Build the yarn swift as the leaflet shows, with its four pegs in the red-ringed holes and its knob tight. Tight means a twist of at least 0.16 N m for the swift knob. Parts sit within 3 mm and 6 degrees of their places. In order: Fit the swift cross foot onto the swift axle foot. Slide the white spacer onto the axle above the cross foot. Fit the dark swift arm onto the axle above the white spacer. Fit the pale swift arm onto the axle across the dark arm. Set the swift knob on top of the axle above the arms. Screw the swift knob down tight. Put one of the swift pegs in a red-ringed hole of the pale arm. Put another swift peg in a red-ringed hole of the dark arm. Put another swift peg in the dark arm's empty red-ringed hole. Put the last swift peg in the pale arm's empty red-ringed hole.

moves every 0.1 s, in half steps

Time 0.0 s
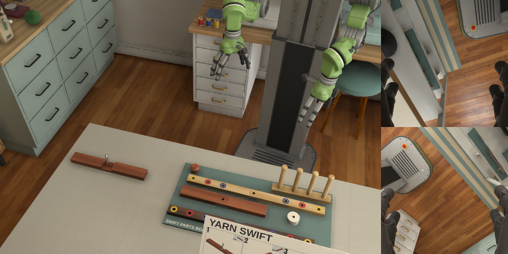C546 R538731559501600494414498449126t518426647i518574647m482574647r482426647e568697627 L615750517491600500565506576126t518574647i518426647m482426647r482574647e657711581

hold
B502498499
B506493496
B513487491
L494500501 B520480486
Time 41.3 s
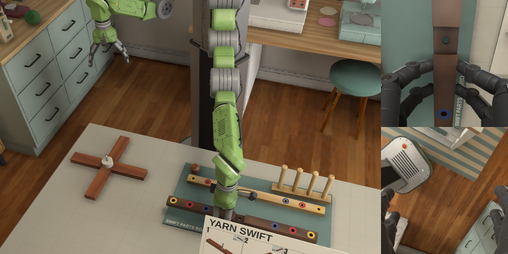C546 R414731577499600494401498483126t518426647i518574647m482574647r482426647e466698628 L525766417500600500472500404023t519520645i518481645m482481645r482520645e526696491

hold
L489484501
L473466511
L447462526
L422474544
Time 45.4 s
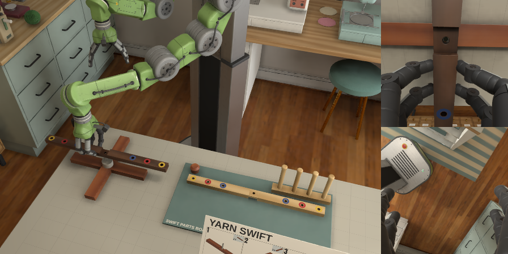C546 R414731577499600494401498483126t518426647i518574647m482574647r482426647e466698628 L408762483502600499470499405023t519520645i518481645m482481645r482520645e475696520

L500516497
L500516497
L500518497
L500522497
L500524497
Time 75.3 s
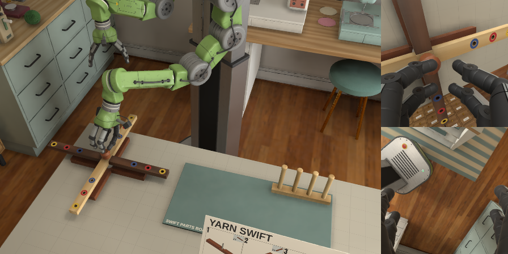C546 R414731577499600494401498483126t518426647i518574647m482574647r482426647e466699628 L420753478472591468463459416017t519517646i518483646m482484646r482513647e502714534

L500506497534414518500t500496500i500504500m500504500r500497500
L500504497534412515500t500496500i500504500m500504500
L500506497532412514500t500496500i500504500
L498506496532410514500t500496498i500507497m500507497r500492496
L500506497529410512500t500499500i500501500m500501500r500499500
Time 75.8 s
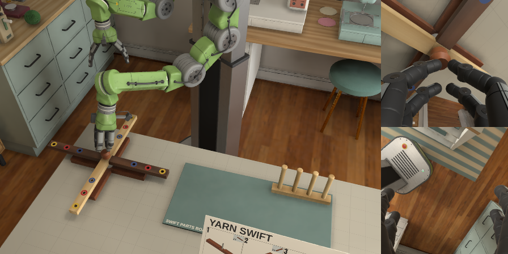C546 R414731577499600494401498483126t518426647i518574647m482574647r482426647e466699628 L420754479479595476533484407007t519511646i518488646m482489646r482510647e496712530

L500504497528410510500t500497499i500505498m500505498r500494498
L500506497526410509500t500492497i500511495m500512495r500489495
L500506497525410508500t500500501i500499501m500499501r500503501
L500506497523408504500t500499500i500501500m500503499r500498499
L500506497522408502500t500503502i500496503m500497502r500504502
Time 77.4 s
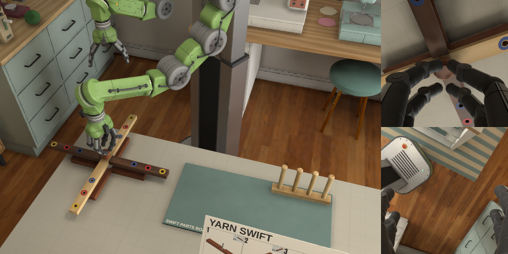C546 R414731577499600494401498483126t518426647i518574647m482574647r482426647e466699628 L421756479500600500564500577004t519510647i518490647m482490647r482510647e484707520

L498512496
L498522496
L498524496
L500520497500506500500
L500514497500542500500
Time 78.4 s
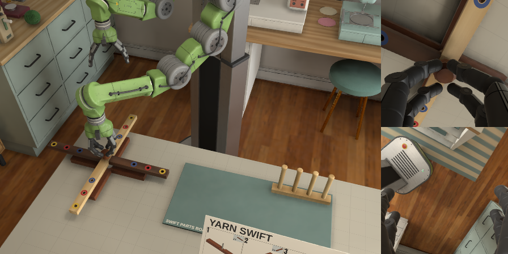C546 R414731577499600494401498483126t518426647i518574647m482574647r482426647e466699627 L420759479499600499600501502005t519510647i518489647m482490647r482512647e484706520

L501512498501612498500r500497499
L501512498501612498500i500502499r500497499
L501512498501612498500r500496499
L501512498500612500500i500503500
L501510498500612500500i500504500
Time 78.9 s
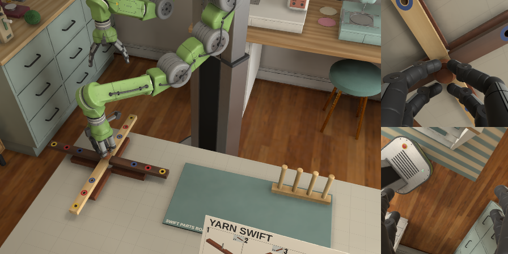C546 R415731577499600494401498483126t518426647i518574647m482574647r482426647e466699628 L420759479499600500558500419006t519510647i518488646m482490647r482512647e484704520

L500510497501612498500m500501500
L500512497501612498500i500504499r500495499
L501512496500612500500i500505499
L501512496498612499500
L501512496498612499500r500495498
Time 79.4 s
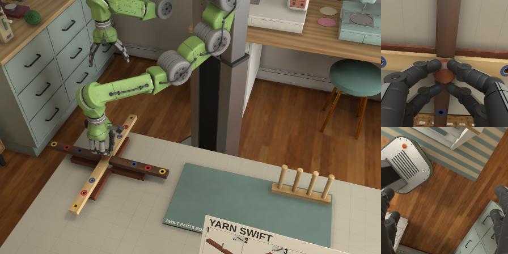C546 R415731577499600494401498483126t518426647i518574647m482574647r482426647e466699627 L420759479500600500465500406006t519510647i518488647m482490647r482511647e484702520

L500512497500610500500i500506499r500495498
L501512496500610500500i500507498m500499500
L501512496500612500500r500495498
L500512497500612500500
L498512496500612500500i500508498
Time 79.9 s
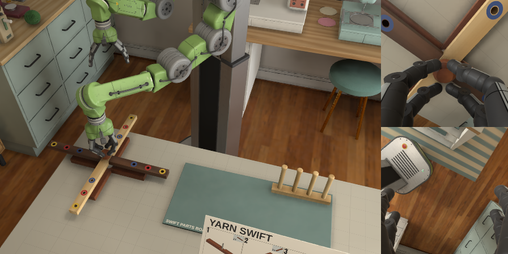C546 R415731577499600494401498483126t518426647i518574647m482574647r482426647e466699627 L421759479500600500403500476006t519510647i518488647m482490647r482510647e484699520

L498512496500612500500
L500512497501612498500i500509497
L498512496501612498500
L498512496500612500500i500510497
L498512496500612500500r500497499
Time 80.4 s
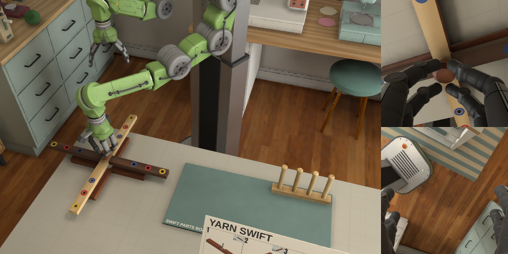C546 R415731577499600494401498483126t518426647i518574647m482574647r482426647e466699627 L421759479500600499426500567006t519510647i518488647m482490647r482509646e484696520

L498512496500612500500i500511496
L497512497503606500500
L497504497503568500500i500511496
L497498497501522498500i500511496
L498496499500462500500i500511496
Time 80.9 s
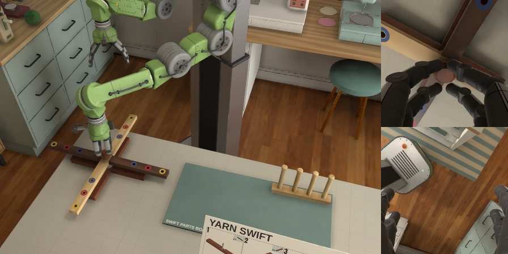C546 R414731577499600494401498483126t518426647i518574647m482574647r482426647e466699627 L421759479500600500484500599001t519510647i518493646m482490647r482509646e484693520

L498498499500412500500i500507497
L501502498502388501500i500498501
L500502497502384501500i500494502r500502501
L501504496500384500500i500494502r500503501
L499504494500382500500i500495502
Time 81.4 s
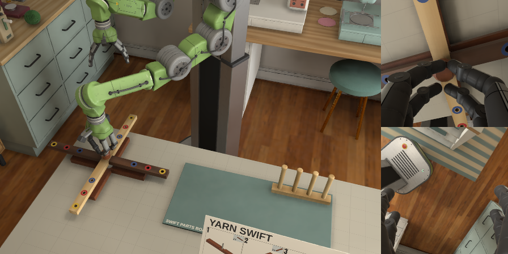C546 R415731577499600494401498483126t518426647i518574647m482574647r482426647e466699628 L420758479500600500413500548002t519510647i518493646m482490647r482508646e484697520

L498504496500382500500i500497501
L498504499500382500500
L498502499500384500500
L500502497500382500500
L499502494500382500500
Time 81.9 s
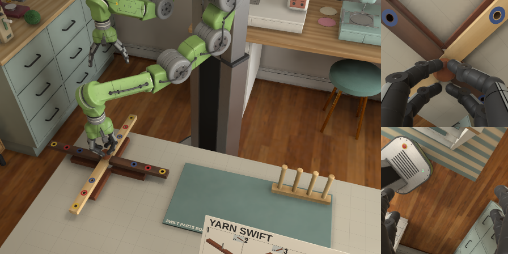C546 R414731577499600494401498483126t518426647i518574647m482574647r482426647e466699628 L420758479500600500409500459004t519510647i518490647m482490647r482510647e485701521

L500504497500382500500
L500504497500384500500
L498504496502384501500
L498504496502384501500
L500504497501384498500
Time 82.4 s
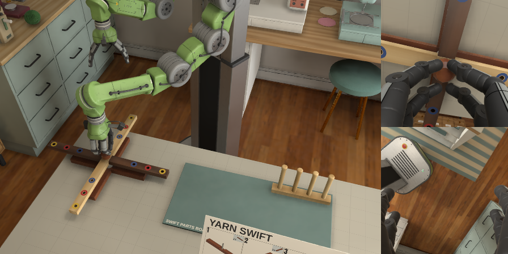C546 R414731577499600494401498483126t518426647i518574647m482574647r482426647e466699628 L420758479499600500500500400004t519510647i518490647m482490647r482510647e484704520

L500504497501382498500
L498504496500382500500
L500504497500382500500
L500502497500384500500
L500504497500384500500
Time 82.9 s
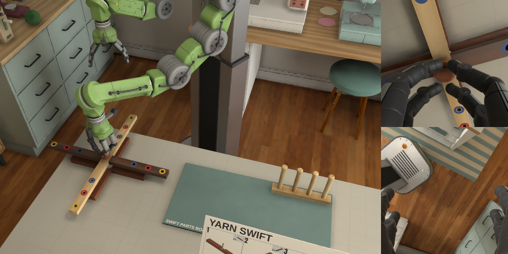C546 R414731577499600494401498483126t518426647i518574647m482574647r482426647e466699628 L420758479500600500580500441004t519510647i518490647m482490647r482510647e484706520

L500504497502384501500
L498504496502382501500
L498504496500382500500
L500504497500382500500
L500502497500384500500
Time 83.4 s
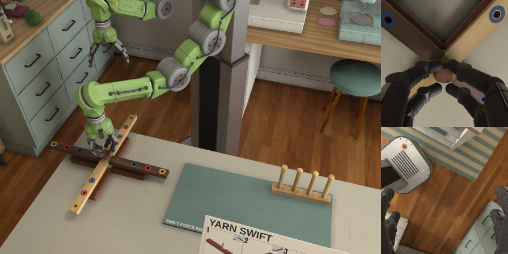C546 R414731577499600494401498483126t518426647i518574647m482574647r482426647e466699628 L420759479500600500592500539004t519510647i518490647m482490647r482510647e484708520

L500504497500384500500
L500504497500390500500
L500504497500430500500
L500502497500472500500
hold
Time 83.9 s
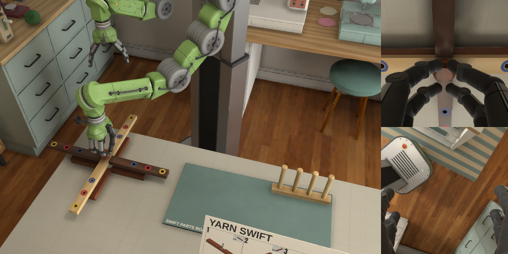C546 R414731577499600494401498483126t518426647i518574647m482574647r482426647e466699628 L421759479500600500534500594004t519510647i518490647m482490647r482510647e484709520

hold
L498510496
L498516496500508500500
L500514497500546500500
L500512497500588500500
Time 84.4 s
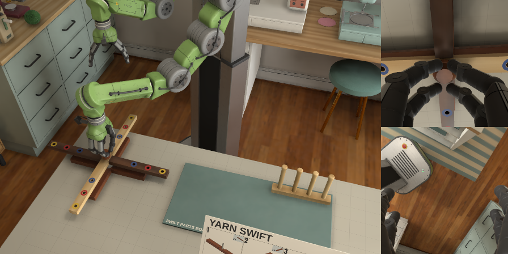C546 R415731577499600494401498483126t518426647i518574647m482574647r482426647e466699628 L420759479500600499544501590005t519510647i518489647m482490646r482511647e484709520

L500512497501612498500
L500512497501618498500
L500512497501620498500i500502500
L501510498501620498500i500502499m500501500
L501510498501620498500i500503499r500497499
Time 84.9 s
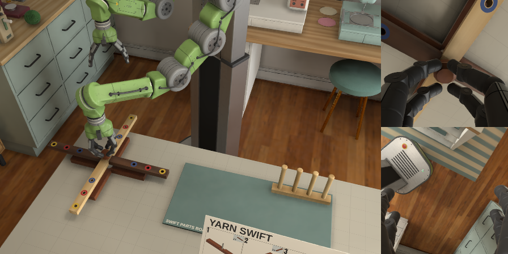C546 R414731577499600494401498483126t518426647i518574647m482574647r482426647e466699628 L420759479500600500599500511006t519510647i518488647m482490646r482512647e484708520

L501510498501618498500m500501500
L501510498501618498500r500496499
L501510498500620500500i500504499m500500501
L501510498500618500500r500495499
L503510497501620498500i500505498m500499500
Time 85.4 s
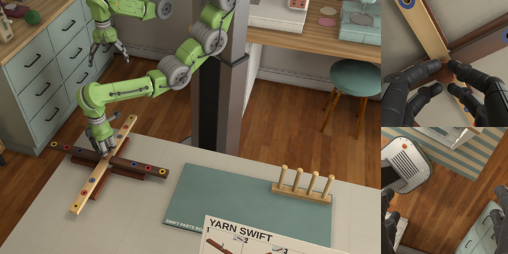C546 R415731577499600494401498483126t518426647i518574647m482574647r482426647e466699628 L420759479499600500568500426006t519510647i518488647m482491647r482512647e484707520

L501510496500618497500m500499500r500494498
L501510496500618497500i500506498
L500510497500620500500
L500510497500620500500i500507498r500494498
L501510496500620500500i500508498
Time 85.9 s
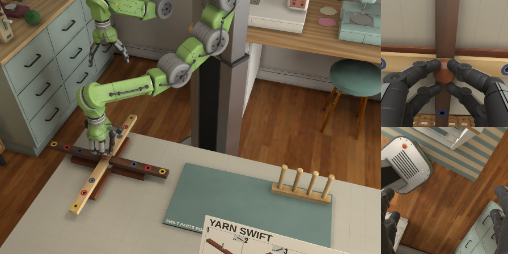C546 R415731577499600494401498483126t518426647i518574647m482574647r482426647e466699628 L420759479499600500462500408007t519510647i518488647m482490647r482511647e484705520

L501510496500618500500
L501510496500618500500i500509497r500494498
L500510497498618499500
L498510496498620499500i500510497r500493498
L498510496500620500500
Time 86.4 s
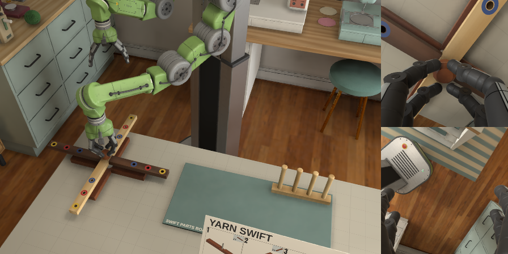C546 R415731577499600494401498483126t518426647i518574647m482574647r482426647e466699627 L420759479500600499401500486007t519510647i518487648m482490647r482511647e484702520

L500512497501618498500i500511496r500493497
L500512497500618500500m500501500
L498512496500620500500i500512496
L498512496501620498500i500512495
L498512496501620498500i500513495
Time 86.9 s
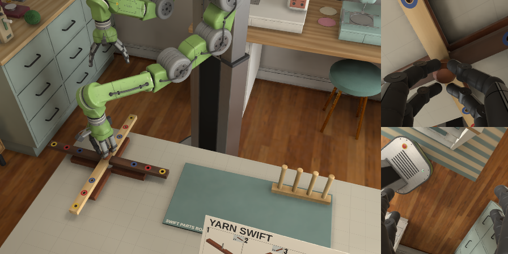C546 R415731577499600494401498483126t518426647i518574647m482574647r482426647e466699627 L421759479500600499437500578007t519510647i518488648m482490647r482511647e484699520

L498510496500610500500
L498502499502574501500i500513495
L498496499502524501500r500492497
L500496497501460498500i500511495
L500498497500412500500i500499500r500501500
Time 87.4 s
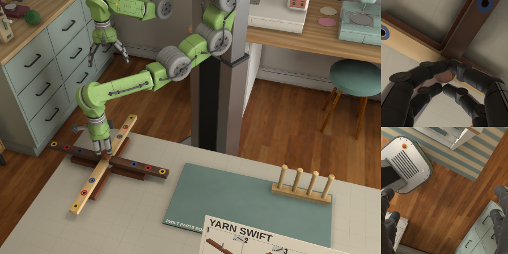C546 R414731577499600494401498483126t518426647i518574647m482574647r482426647e466699628 L420759479500600500473500596000t519511647i518498644m482490647r482505644e485697521

L500502497500390500500i500494503r500504502
L500502497502384501500i500493503r500505502
L499502494500382500500
L498504496500384500500
L498504496500384500500
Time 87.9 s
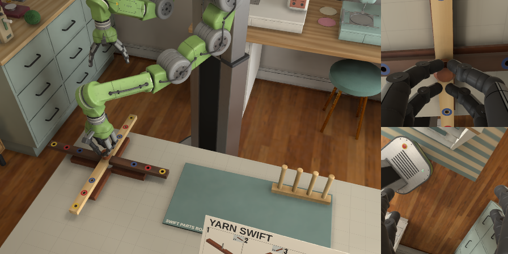C546 R415731577499600494401498483126t518426647i518574647m482574647r482426647e466699628 L420758479500600500404500529003t519510647i518491647m482490647r482509646e484701520

L498504499500384500500i500499500
L500502497500382500500
L500504497500382500500
L500504497502382501500
L500504497502382501500
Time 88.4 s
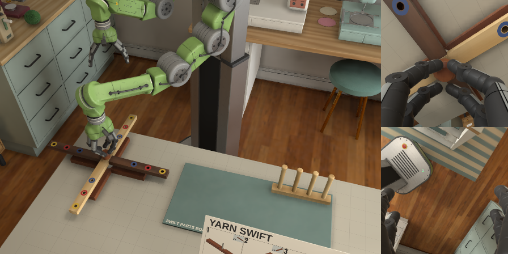C546 R414731577499600494401498483126t518426647i518574647m482574647r482426647e466699628 L420758479500600500420500440004t519510647i518490647m482490647r482510646e484704520

L500504497500384500500
L498504496500384500500
L498504496500384500500
L500504497503382500500
L500502497502382501500
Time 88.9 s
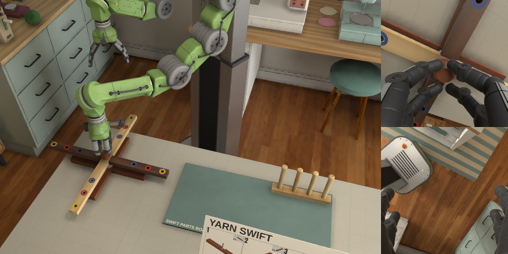C546 R414731577499600494401498483126t518426647i518574647m482574647r482426647e466699628 L420759479500600500521500402004t519510647i518490647m482490647r482510646e484706520

L500504497500382500500
L500504497500382500500
L498502496500382500500
L498502496502384501500
L500504497502384501500
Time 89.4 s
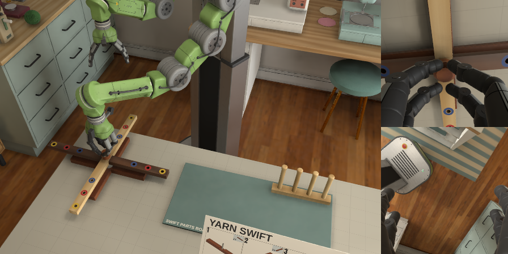C546 R414731577499600494401498483126t518426647i518574647m482574647r482426647e466699628 L420758479500600500595500468004t519510647i518490647m482490647r482510646e484708520

L500504497502384501500
L500504497501382498500
L500504497501382498500
L498504496500382500500
L498504496500382500500
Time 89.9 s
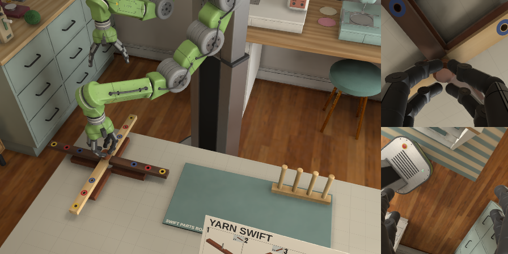C546 R414731577499600494401498483126t518426647i518574647m482574647r482426647e466699628 L421759479500600500582500557004t519510647i518490647m482490647r482510646e484710520

L500504497500392500500
L500502497499430502500
L500504497500470500500
hold
hold
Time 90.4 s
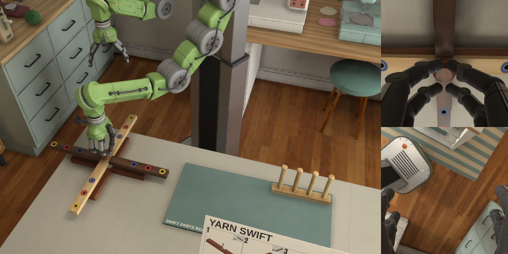C546 R414731577499600494401498483126t518426647i518574647m482574647r482426647e466699628 L420759479500600500532500595004t519510647i518490647m482490647r482510646e483710520

L500510497
L500516497500508500500
L500514497500548500500
L500512497502590501500m500499500
L498512499503612500500
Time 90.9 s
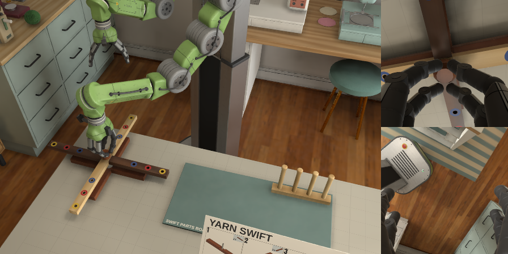C546 R415731577499600494401498483126t518426647i518574647m482574647r482426647e466699628 L421759479499600499559501581005t519510647i518489646m482492646r482510647e484710520

L498512499501618498500
L500512500501620498500m500497501
L500512500501620498500
L501510498500618500500m500497501r500498500
L501510498500618500500i500502500m500499501
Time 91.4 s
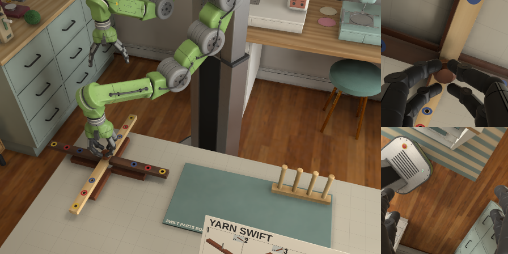C546 R414731577499600494401498483126t518426647i518574647m482574647r482426647e466699628 L420760479499600500600500491006t519510647i518488647m482489647r482512647e484709520

L500510497501618498500r500497500
L500510497501620498500m500501500
L500510497501620498500i500504500r500496499
L501510498500618500500i500504499
L500510497500618500500r500495499
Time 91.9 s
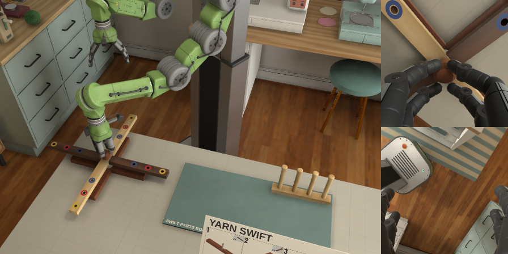C546 R415731577499600494401498483126t518426647i518574647m482574647r482426647e466699628 L420760479500600500552500414006t519510647i518488648m482489647r482512648e484707520

L501510496498620499500r500494498
L501510496498620499500i500505499
L500510497500618500500i500506498
L500510497501618498500
L500510497500618500500i500507498r500494497
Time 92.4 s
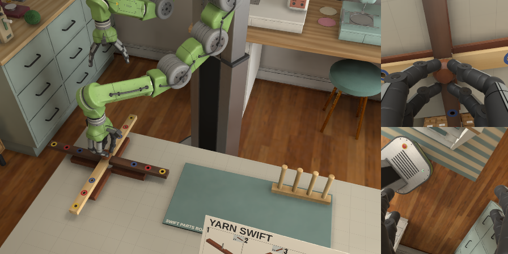C546 R415731577499600494401498483126t518426647i518574647m482574647r482426647e466699628 L420760479500600500444500417007t519510647i518488647m482489647r482512648e484705520

L500510497500620500500
L500510497500620500500r500493497
L500510497500618500500i500508497m500501499
L500510497500620500500
L500510497500620500500i500509497
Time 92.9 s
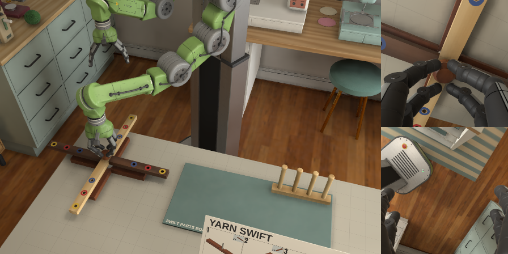C546 R415731577499600494401498483126t518426647i518574647m482574647r482426647e466699627 L420760479500600500400500495007t519510647i518488647m482489647r482510647e484703520

L498510496500620500500m500501500
L498510496500620500500i500510496
L500512497501618498500
L498510496501618498500i500511496
L498510496500612500500m500501500
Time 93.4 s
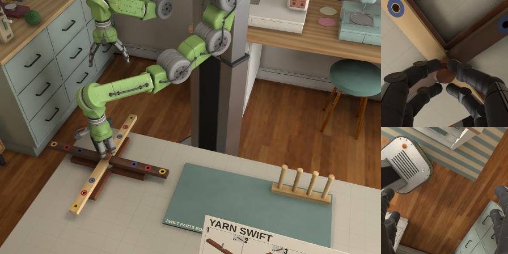C546 R415731577499600494401498483126t518426647i518574647m482574647r482426647e466699627 L421760479500600500454500589007t519510647i518488647m482490646r482511647e484700520

L500502497500574500500i500511495
L498496499500524500500i500512495
Re507502504 L497496497502460501500e502488507
L500498497502412501500i500503499r500501500
L500500497500388500500i500495502m500499500r500504501
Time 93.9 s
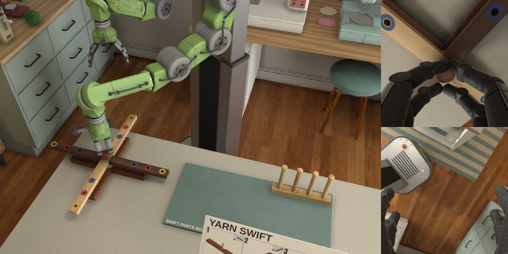C546 R414731577499600494401498483126t518426647i518574647m482574647r482426647e466699627 L420759479500600500465500594000t519511647i518497644m482491646r482505645e485698521

L500502497500384500500i500493503r500504502
L498504496500382500500
L501504496500384500500
L500504497500382500500
L500502497502382501500
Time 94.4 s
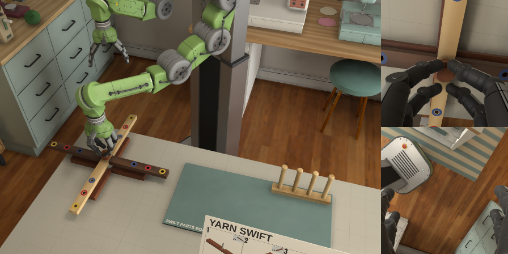C546 R414731577499600494401498483126t518426647i518574647m482574647r482426647e466699628 L421759479500600500400500508004t519510647i518491646m482490646r482510647e484701521

L500504497502382501500
L498504496500384500500
L500504497500384500500
L500504497500384500500
L498504496500382500500
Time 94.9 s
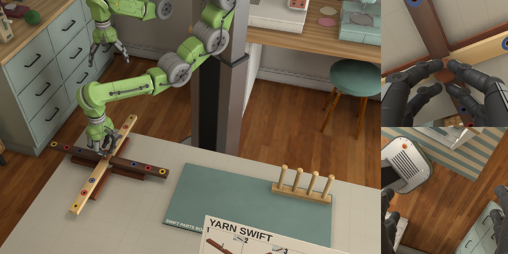C546 R414731577499600494401498483126t518426647i518574647m482574647r482426647e466699628 L421759479499600500442499418004t519510647i518491646m482490646r482510647e485704521

L497504497501382498500
L500504497502382501500
L500502497502384501500
L500504497500384500500
L498504496501384498500
